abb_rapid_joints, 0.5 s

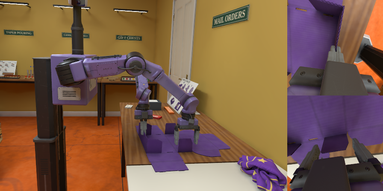R joints 106 1 15 56 -2 -61 -65, 629 -178 864, 0 0 -100, 99 12 0, 94. L joints 98 7 62 96 -69 -55 18, 414 -92 876, 2 -25 -97, -99 -12 1, 3. Torso joints 787. Base. Camera 341 -1230 1306, 6 98 -19, 100 -5 4
T_ROB_R: MoveAbsJ [105.9,0.7,14.8,55.7,-1.9,-61.3,-65.2], vmax, fine, tool0;
T_ROB_R: g_MoveTo 94.0;
T_ROB_L: MoveAbsJ [98.4,6.6,61.6,96.1,-69.4,-55.5,17.8], vmax, fine, tool0;
T_ROB_L: g_MoveTo 2.6;
Set_torso [786.5];
Set_base [0.0,0.0,0.0];

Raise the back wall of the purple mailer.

T_ROB_R: MoveAbsJ [112.0,1.8,13.7,67.4,-4.0,-54.6,-65.7], vmax, fine, tool0;
T_ROB_L: MoveAbsJ [97.3,6.0,61.2,94.9,-69.9,-55.2,16.9], vmax, fine, tool0;
T_ROB_L: g_MoveTo 0.4;
Set_base [0.1,0.0,0.0];
